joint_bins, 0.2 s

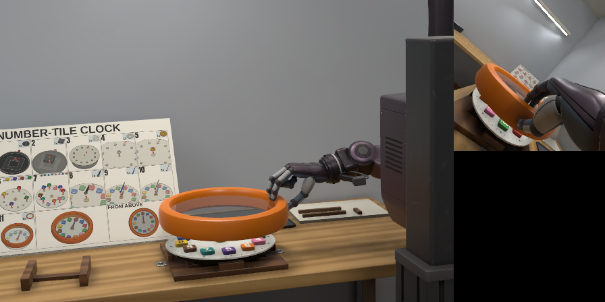R joints 60 21 -70 97 106 -32 -44, 437 171 892, -1 64 -77, -1 77 64, 26, tips 12 19 104, 20 58 105, 5 59 105, -9 35 47, -18 35 43. Torso joints 562. Base. Camera -1074 575 1276, 97 -19 -17, -20 -98 -4

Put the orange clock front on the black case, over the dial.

128 123 127 124 126 129 128 36 129 128 127 128 128 128 128 128 128 128 129 127 128 128 128 128 128 128 128
